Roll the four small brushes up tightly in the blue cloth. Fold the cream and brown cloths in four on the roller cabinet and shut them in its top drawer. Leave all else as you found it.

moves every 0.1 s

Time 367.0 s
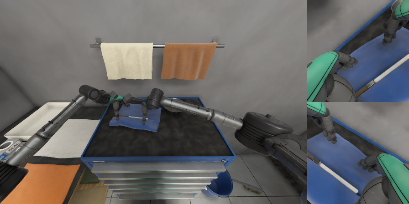C538 R488605355479598500497500600096t515489623i521604625m504605626r487605622l472603603e576564295 L454604360520598494469501405096t515511623i521396625m504396626r487395621l472397603e399581269 E500536

R500495499
L501498499
hold
hold
hold
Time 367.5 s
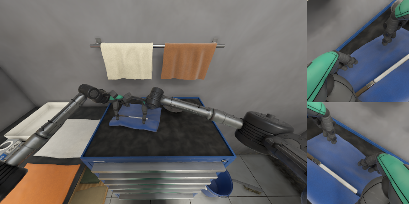C538 R488604355479598500497500600096t515489623i521604625m504605626r487605622l472603603e576563295 L455604360520598494469501405096t515511623i521396625m504396626r487395621l472397603e398580269 E500536

R503497509500504498500t500507501i500497500m500498499r500498500l500498501 L499498510500498502500t500494501i500504501m500502500r500503500l500502501
R507496520499508496500t500513501i500492500m500493499r500492500l501494503e488490507 L498496522500496505500t500488501i500510501m500508500r500509500l500506503
R509495526499510494500t500515501i500487501m500489500r500488500l501492504 L498495529501495506500t500485501i500513501m500511500r500512500l500508504
R509496526500510494500t500513500i500487500m500487500r500489500 L498496529501494506500t500488500i500510500m500511500r500512500
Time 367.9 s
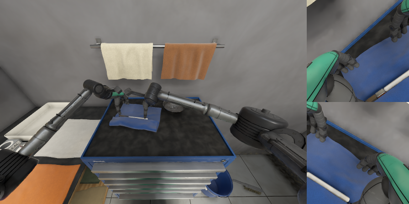C538 R491603363485599500507501600077t515503624i521594626m504596625r487595622l473597606e573560297 L454603368514599495474499403076t515497625i521408626m504405626r487406621l472404606e402579274 E500536

R509496525500510494500t500512500i500487500m500487500r500489500l500492503 L497497527502494506500t500489500i500509500m500511500r500512500l500507503
R509496523500510494500t500514500i500489500m500488500r500488500l500490502 L497497525502495506500t500488500i500509500m500512500r500512500l501510502
R507499520500507496500t500515500i500488500m500488500r500488500l500490502 L498500522t500487500i500509500m500512500r500512500l500511502
R507503518t500512500i500488500m500488500r500488500l500489500 L499503519501498501500t500489500i500509500m500512500r500512500l500511500
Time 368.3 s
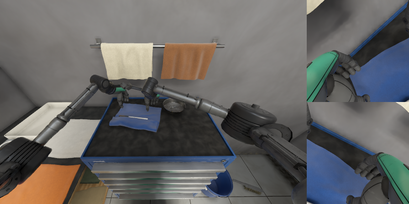C538 R494602372491600501519501598045t515519624i521578626m504580625r487581622l473585609e566558299 L453602378509600497480499402049t515483625i521419626m504419626r488421621l473416609e408576281 E500536

R507505516t500509500i500488500m500488500r500488500l500488500 L498506518t500491500i500510500m500512500r500512500l500511500
R507506514t500502500i500495500m500489500r500489500l500489500 L498507516t500492500i500512500m500512500r500507500l500511500
R506507513t500502500i500495500m500495500r500494500l500495500 L499507515t500498499i500503499m500501499r500504500l500507500
R506508514t500499500i500499500m500501500r500496500l500495500 L499507515t500492498i500505499m500503499r500503500l500505500
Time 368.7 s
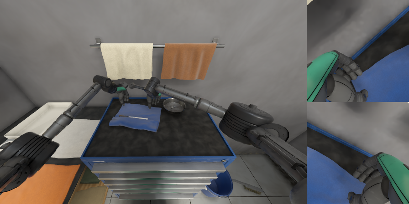C538 R497605378491600501519501598030t515524624i521569626m504569625r487569622l473573609e564558300 L452605385509600497481499402032t515476624i521429625m504429625r488430621l472428609e412575285 E500536

R505507513t500505499i500496499m500501500 L499507515t500498500i500504500m500502500
R505507512t500501500i500499500m500498500l500498500 L498507514t500498500i500505500m500503500l500502500
R503504508t500502500i500498500m500498500l500499500 L499505509t500496499i500505499m500503499
Rt501505499i500497500m500497500 Lt500501500i500501500m500501500
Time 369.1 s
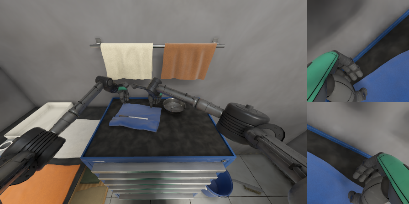C538 R499608382491600501519501598026t515526624i521567625m504569625r487568622l472570609e562559299 L451608390509600498481499402022t515471623i521434625m504433625r488432621l472430609e416573288 E500536

Rt500501500i500499500m500499500 Li500499500
Rt500499500i500501500m500499500
hold
hold
hold
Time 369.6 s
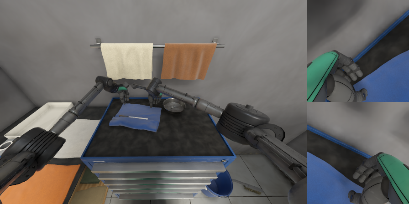C538 R498607382491600501519500598026t515527624i521567625m504568625r487568622l472570609e562559300 L451608390509600498481500402026t515473624i521433625m504433625r488432621l472430609e416573288 E500536

R500504500 L501503500
R500508499 L501507499
R500510498 L502509499
R500509499 L502509499500500501500
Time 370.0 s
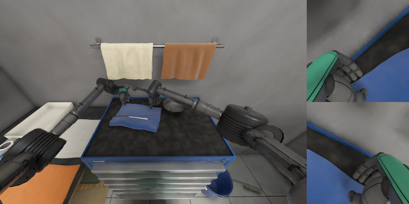C538 R498610381491600501519500598026t515527624i521567625m504568625r487568622l472570609e562560299 L452610390509600498481499402026t515473624i521433625m504433625r488432621l472430609e417574288 E500536

R500509499 L502508499
R500510499501501500500e500501500 L502509499
R500510499 L501508499
R500508499 L501508499
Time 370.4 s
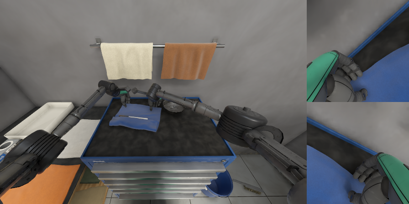C538 R499614381491600502520500598026t515527624i521567625m504567625r487568622l472570609e562561299 L452614389508600498481499402026t515473624i521433625m504433625r488432621l472430609e417575287 E500536

R500505499 L501505500
L501502500
R500501500
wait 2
L500501500
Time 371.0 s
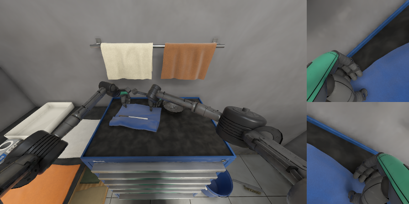C538 R498615381492600502520499598025t515527624i521567625m504567625r487568622l472570609e562561299 L453615389508600498481499402026t515473624i521433625m504433625r488432621l472430609e418576287 E500536

R500502500
L500502500
L500503500
R500502500t500499501 L500504500
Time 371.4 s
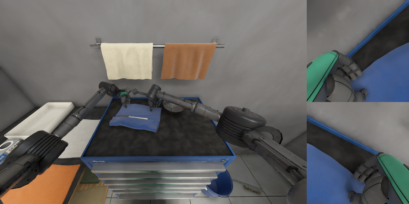C538 R498615381492600502520499598025t515527624i521567625m504567625r487568622l472570609e562561299 L453615389508600498481500402026t515473624i521433625m504433625r488432621l472430609e418576287 E500536

R500503500
L500503499500500500500
Lt500500501
L500503500m500499501
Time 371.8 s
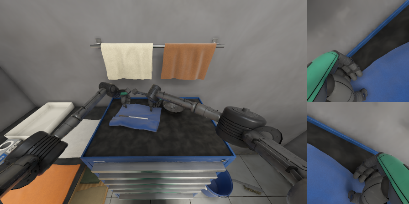C538 R498615382491600502520499598025t515527625i521567625m504567625r487568622l472570609e562561299 L453615389508600499481500402025t515473624i521433625m504433625r488432621l472430609e418576287 E500536

hold
Rm500501501 Lt500501500
Rt500503500i500498500m500498501r500497500l500497500 L500503500t500497500i500502501m500502501r500502500l500503500
Rt500506499i500496500m500496500r500495500l500495500 Lt500494500i500504500m500505500r500505500l500505500
Ri500495500m500495500r500494500l500495500 Li500505500l500505500
Rt500506500i500495500m500495500r500494500l500495500 Lt500494500i500507500m500505500r500505500l500505500
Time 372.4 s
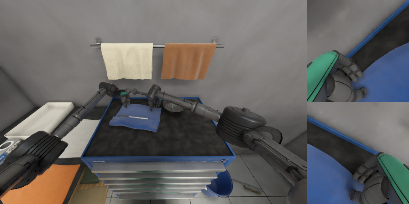C538 R498615381491600502520499598018t515531624i521564625m504564625r487563622l472566609e562561299 L453615390508600499481500402018t515469625i521436625m504437625r488436621l472434609e418576287 E500536

R500503500i500495500m500496500r500494500l500495500 Lt500494499m500504500r500505500l500505500
Rt500504500i500495500m500496500r500494500l500495500 L500504500t500494500i500506500m500504501r500505500l500505500
Rt500505500i500495500m500496501r500494500l500495500 Lt500494499i500507499m500504500r500505500l500505500
Rt500506500i500495500m500496501r500494500l500495500 Li500507499m500505500r500505500l500506500
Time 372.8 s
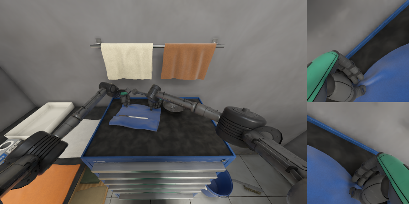C538 R498615381491600502520499598009t515534625i521558626m504558625r487556622l472560609e562561299 L453615390508600499481500402008t515465625i521442626m504442625r488442622l472440609e418576287 E500536

Rt500506500i500494500m500496501r500494500l500495500 Lt500493499i500507499m500505500r500505500l500506500
Rt500508499i500493500m500495500r500494500l500495500 Li500506500m500505500r500505500l501506500
Rt500504499i500492499m500495500r500494499l501495500 Li500506499m500505500r500505500l501506500
Ri500490498m500494500l501495500 Lt500499499i500507498m500505500r500505500l500505500
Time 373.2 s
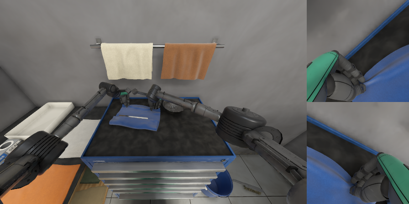C538 R498615381491600502520499598002t515537626i522554627m504553626r487549622l472553609e562561299 L453615390508600499481500402001t515463625i521447626m504447626r487448622l472448610e418576287 E500536

Rm500495500l500495500 Li500503499m500505500r500505500
Rt501506498i499495498m500500499l500497500 Lm500506500
Rt501515495i498493497m500499498 L499504499t501487497i499505498m500501499
Rt502523492i498489496m500497498 Lt502479493i499509496m500502497
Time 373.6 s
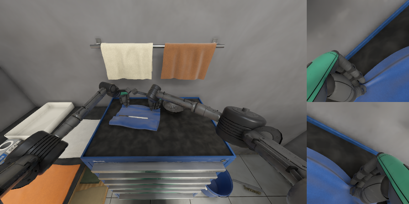C538 R498615381491600502520499598000t514536625i521552626m504551625r487547621l472549609e562561299 L453615390508600499481501402001t515465625i521449626m504451626r487453622l472451609e418576287 E500536

Rt503527489i498485494m500495497 Lt503473490i499513495m500504497
Rt504526490 L499503500
L499503501
Rt504526490m501495498 Lm501505497
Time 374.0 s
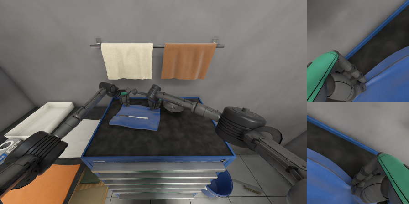C538 R498615381491600502520499598000t513537625i520552626m504551625r487547621l472549609e562561299 L453615389508600499481500402000t516463625i523449626m503450625r487453622l472451609e418576287 E500536

Lt502475490
L499504500
hold
hold
L500504501
hold
R501504501
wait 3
R501500500 L499500500
R501497499 L499497499
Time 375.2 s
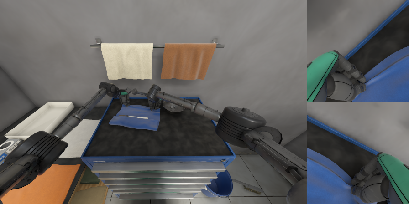C538 R498615381491600502520499598000t513537625i520552626m504551625r487547621l472549609e562561299 L453615389508600499481500402000t516462625i523448626m504449625r487453622l472451609e418576287 E500536

R501494499499500500500 L499494498
R500491499 L500491498m501506497
R500489498 L499489498
R500489497500500499500 L499489497
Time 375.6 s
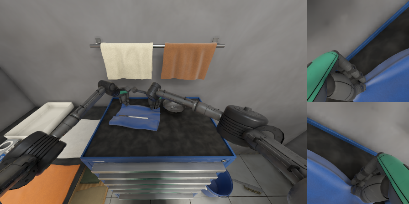C538 R498612380491600501520500598000t513537625i520552626m504551625r487547621l472549609e562560299 L453612388508600498481500402000t516462625i523448626m505449625r487453622l472451609e417576286 E500536

R500490497 L499490497
R499490497 L499491497m500506497
R499490495 L499490495
R499490493 L499490493
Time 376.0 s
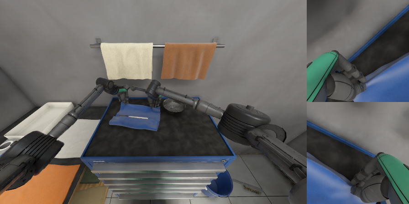C538 R498608379492600501520500598000t513537625i520552626m504551625r487547621l472549609e563559299 L452608387508600498481500402000t516462625i523448626m504449625r487453622l472451609e415575286 E500536

R499490491 L499489491
R499489491 L498489491
R499489491 L498489491
R498489491 L498489491
